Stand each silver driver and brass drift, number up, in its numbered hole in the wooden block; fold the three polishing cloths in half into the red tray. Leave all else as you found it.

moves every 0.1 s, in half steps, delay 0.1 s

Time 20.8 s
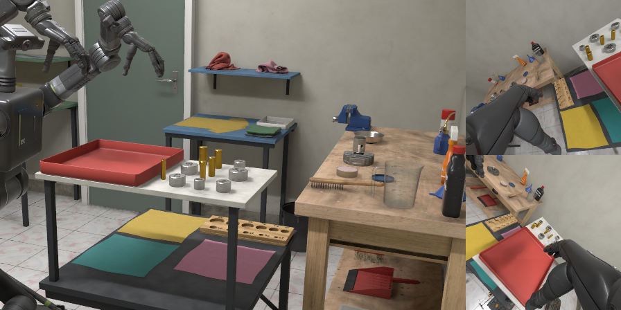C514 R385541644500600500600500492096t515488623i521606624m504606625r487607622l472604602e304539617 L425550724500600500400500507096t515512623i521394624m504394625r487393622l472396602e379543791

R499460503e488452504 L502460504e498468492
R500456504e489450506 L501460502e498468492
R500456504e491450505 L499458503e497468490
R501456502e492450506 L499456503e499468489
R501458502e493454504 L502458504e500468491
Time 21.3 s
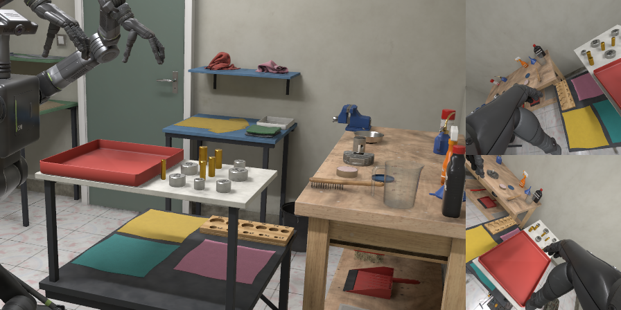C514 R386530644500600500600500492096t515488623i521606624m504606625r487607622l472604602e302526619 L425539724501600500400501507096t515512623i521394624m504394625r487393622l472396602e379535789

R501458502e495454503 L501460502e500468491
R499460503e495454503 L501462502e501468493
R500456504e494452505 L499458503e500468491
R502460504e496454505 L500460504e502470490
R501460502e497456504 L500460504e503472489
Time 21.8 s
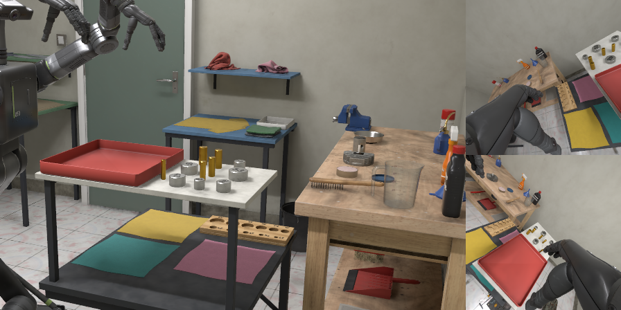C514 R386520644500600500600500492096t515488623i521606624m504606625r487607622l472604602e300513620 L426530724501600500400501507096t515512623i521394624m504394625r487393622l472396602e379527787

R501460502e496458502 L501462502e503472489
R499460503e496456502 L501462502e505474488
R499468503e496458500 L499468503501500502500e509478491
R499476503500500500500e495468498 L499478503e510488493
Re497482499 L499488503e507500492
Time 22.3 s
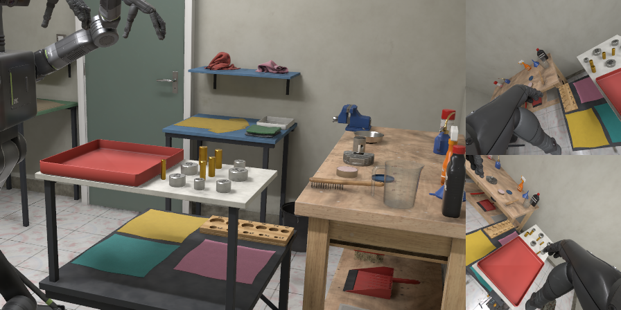C514 R386510643500600500600500492096t515488623i521606624m504606625r487607622l472604602e299501621 L426520724500600500400500507096t515512623i521394624m504394625r487393622l472396602e380520785

R499496503 Le503506494
R497496504
hold
hold
hold
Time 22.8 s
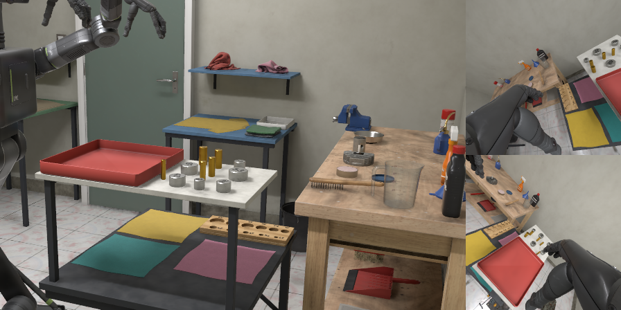C514 R387510643500600500600500492096t515488623i521606624m504606625r487607622l472604602e298499621 L427519724500600500400500507096t515512623i521394624m504394625r487393622l472396602e381520784

B501503499
B502508497
B504515494
B506522492
B509530489
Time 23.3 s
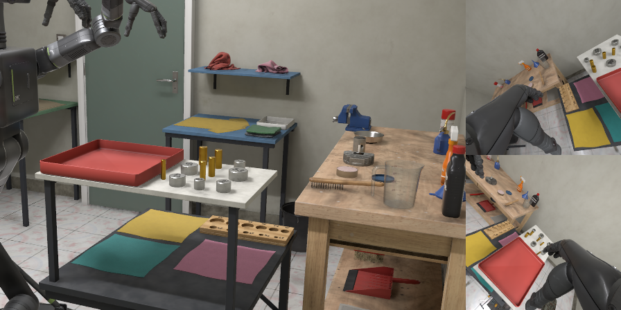C514 R386510646500600501600500491096t515488623i521606624m504606625r487607622l472604602e298499624 L427519726500600501400500509096t515512623i521394624m504394625r487393622l472396602e383520786

B510536487
B512541485
B513546483
B515551481
B516556479
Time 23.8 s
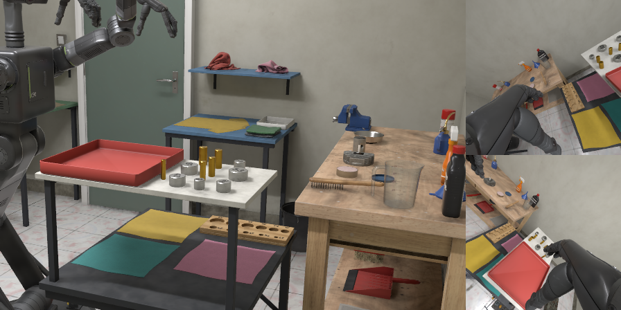C514 R390509663500600500599500486096t515488623i521606624m504606625r487607622l472604602e300499644 L435519741500600500401500514096t515512623i521394624m504394625r487393622l472396602e393520802

B518559478
B519563477
B520566476
B520568475
B520569474
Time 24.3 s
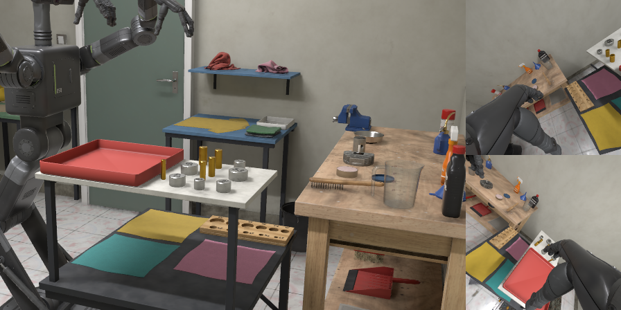C514 R396509686500600500598500478096t515488623i521606624m504606625r487607622l472604602e305499676 L447519760500600500402500522096t515512623i521394624m504394625r487393622l472396602e411520825

B520570474
B521569474
B521569474
B520567475
B519565476
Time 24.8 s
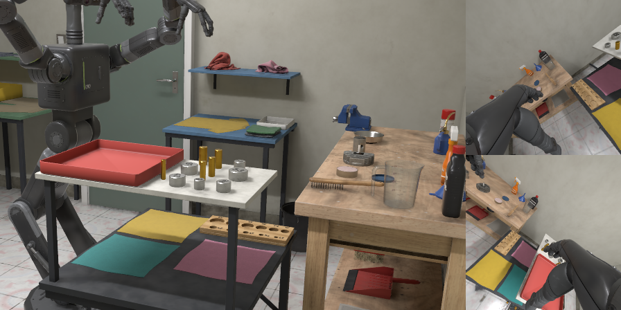C514 R405509713500600500595500469096t515488623i521606624m504606625r487607622l472604602e314499712 L463519781500600500405500531096t515512623i521394624m504394625r487393622l472396602e434520850

B518562477
B517559478
B516554480
B515550481
B513545483
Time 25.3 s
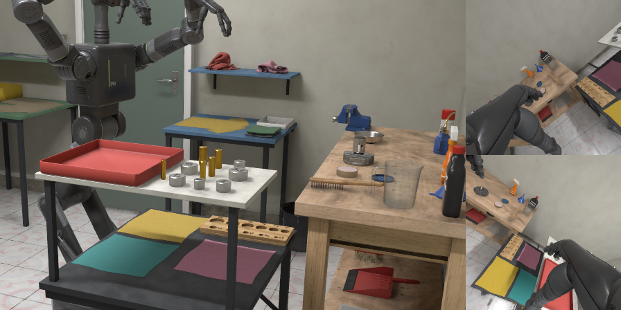C514 R417509738500600500592500460096t515488623i521606624m504606625r487607622l472604602e325499743 L481519801500600500408500540096t515512623i521394624m504394625r487393622l472396602e456520870

B511539486
B510533488
B508527490
B505520492
B503513495
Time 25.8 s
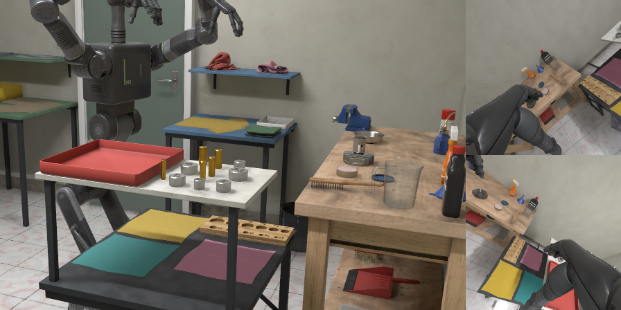C514 R424509751500600500590500456096t515488623i521606624m504606625r487607622l472604602e333499761 L491519810500600500410500544096t515512623i521394624m504394625r487393622l472396602e470520881

B502506498
hold
hold
hold
hold
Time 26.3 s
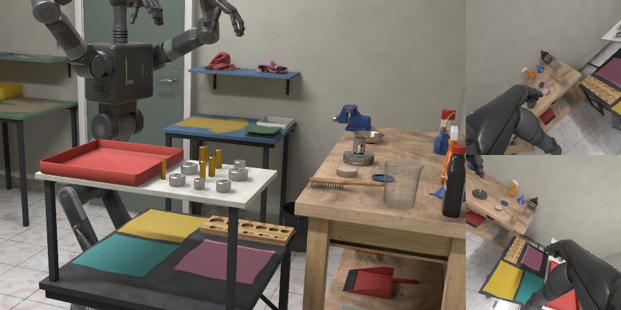C514 R424509751500600500589500455096t515488623i521606624m504606625r487607622l472604602e334499764 L492519811500600501411500545096t515512623i521394624m504394625r487393622l472396602e473520883

hold
hold
hold
hold
hold
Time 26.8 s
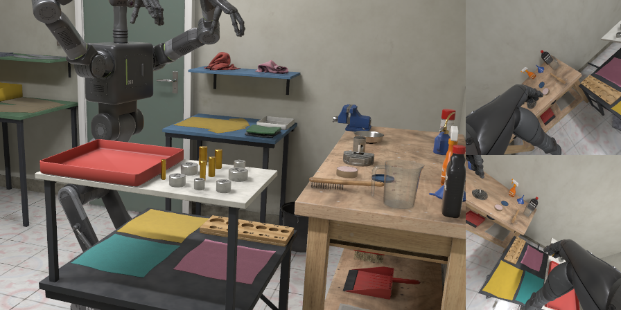C514 R425509752500600500589500455096t515488623i521606624m504606625r487607622l472604602e335499765 L492519811500600500411500545096t515512623i521394624m504394625r487393622l472396602e473520883

hold
B501500500
B504501499
B510503499
B517505498
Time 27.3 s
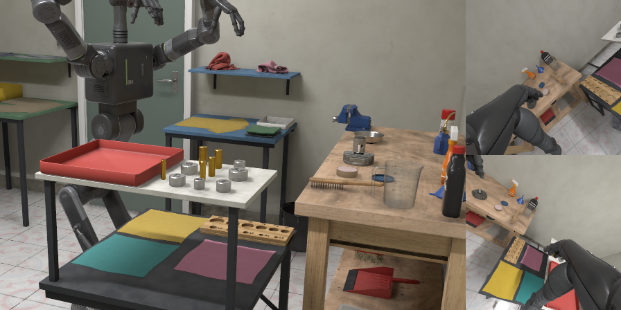C514 R425509752500600500589500455096t515488623i521606624m504606625r487607622l472604602e335499764 L492519811500600500411500545096t515512623i521394624m504394625r487393622l472396602e474520883

B524507497
B530509496
B536510495
B540511494
B545513494
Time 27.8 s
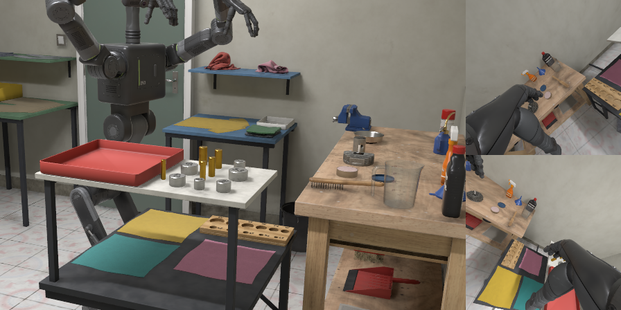C514 R440509748500600500589500454096t515488623i521606624m504606625r487607622l472604602e348499762 L508519806500600500411500546096t515512623i521394624m504394625r487393622l472396602e488520880

B549514493
B554515493
B557516492
B559517492
B561517492
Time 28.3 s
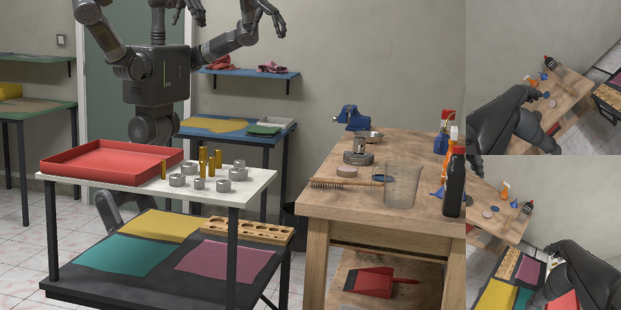C514 R465509741500600500587500451096t515488623i521606624m504606625r487607622l472604602e373499758 L535519797500600500413500549096t515512623i521394624m504394625r487393622l472396602e516520871

B563517492
B563517491
B563518491
B562518491
B561517492
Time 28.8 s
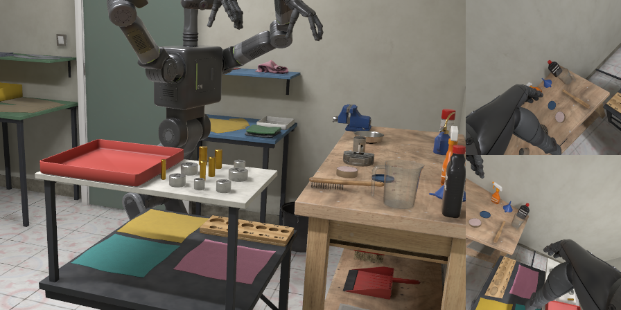C514 R496509730500600500586500448096t515488623i521606624m504606625r487607622l472604602e404499751 L568519784500600501414500551096t515512623i521394624m504394625r487393622l472396602e550520859

B558516492
B556516492
B553515493
B548513494
B543512494
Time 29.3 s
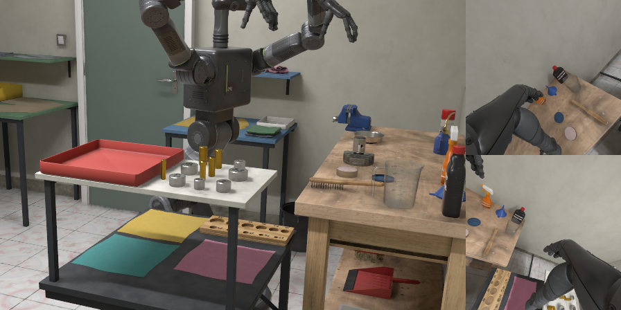C514 R523509721500600500584500446096t515488623i521606624m504606625r487607622l472604602e432499744 L597519773500600501416500554096t515512623i521394624m504394625r487393622l472396602e582520848

B539511494
B534510495
B528508496
B521506497
B515504498
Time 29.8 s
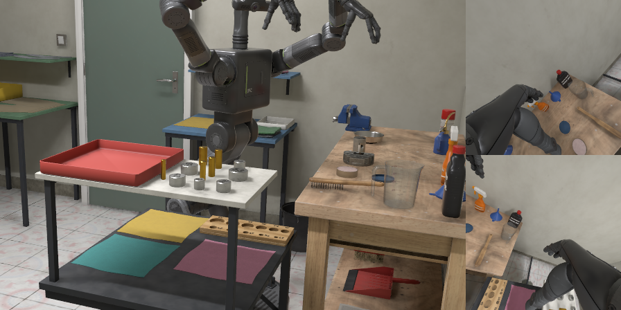C514 R540509715500600500583500444096t515488623i521606624m504606625r487607622l472604602e450499739 L614519765500600501417500555096t515512623i521394624m504394625r487393622l472396602e602520840

B508503499
hold
hold
hold
hold
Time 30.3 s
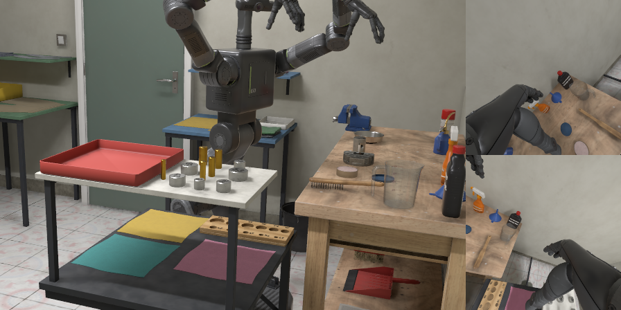C514 R541509714500600500583500444096t515488623i521606624m504606625r487607622l472604602e453499738 L615519764500600500417500556096t515512623i521394624m504394625r487393622l472396602e606520838

hold
hold
hold
hold
hold
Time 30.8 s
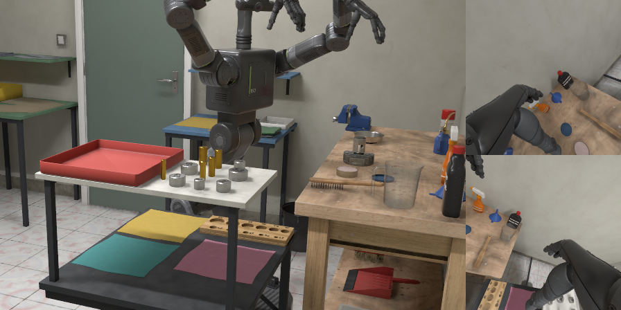C514 R542509714500600500583500444096t515488623i521606624m504606625r487607622l472604602e454499738 L616519764500600501417500556096t515512623i521394624m504394625r487393622l472396602e606520838

hold
B506498500
B518495500
B532492500
B542490499
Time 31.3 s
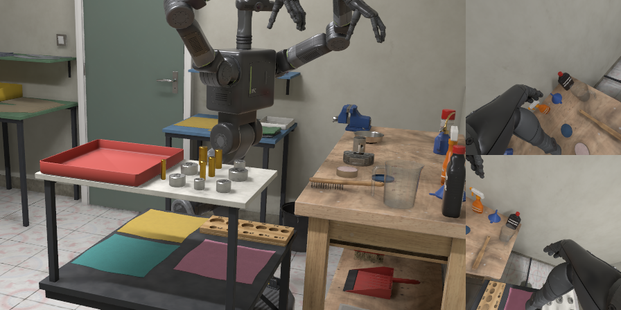C514 R543508712501600499583499444096t515488623i521606624m504606625r487607622l472604602e456499735 L617518762501600500417501556096t515512623i521394624m504394625r487393622l472396602e608520836

B545489499
B542490500
B532492500
B518496500
hold
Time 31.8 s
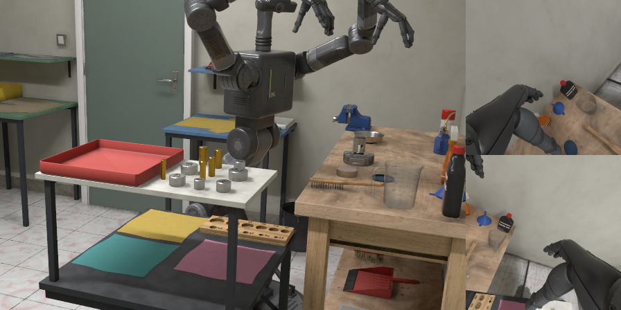C514 R561510692499600501583501444096t515488623i521606624m504606625r487607622l472604602e471499719 L636520742499600501417499556096t515512623i521394624m504394625r487393622l472396602e623520819

hold
hold
hold
hold
hold
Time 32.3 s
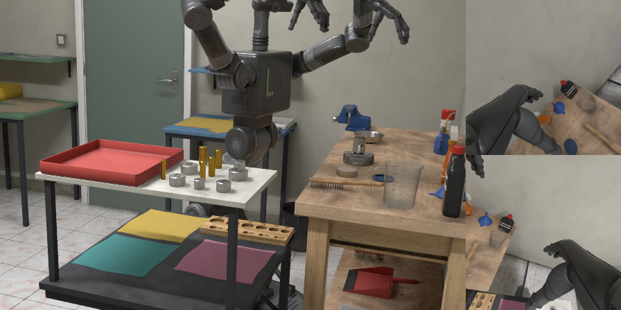C514 R558509696500600500583500444096t515488623i521606624m504606625r487607622l472604602e471499719 L633518746500600500417500556096t515512623i521394624m504394625r487393622l472396602e624520819

hold
hold
hold
hold
R499498503
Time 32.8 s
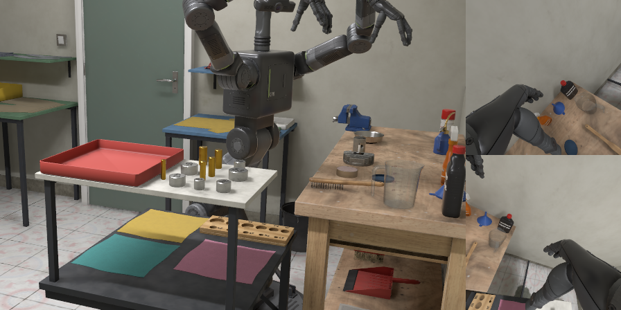C514 R560509694500600500583500444096t515488623i521606624m504606625r487607622l472604602e472499718 L634519744500600500417500556096t515512623i521394624m504394625r487393622l472396602e624520819

Rr500499500
Ri501500500m501500500r500480501l501492504
Ri502500500m502500500r501448487l503463506
Rr502437457l507439486
Ri502500500r502457447l506446460
